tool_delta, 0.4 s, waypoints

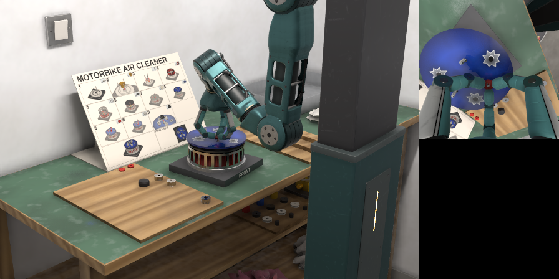R 21 630 1660, 0 100 -1, -34 -1 -94, 14, tips 0 -17 136, 13 7 136, -13 7 136. Base. Camera 1541, 0 36 93, 100 0 0

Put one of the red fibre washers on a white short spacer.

R500500511500500500497t500501499i498497498m501499499
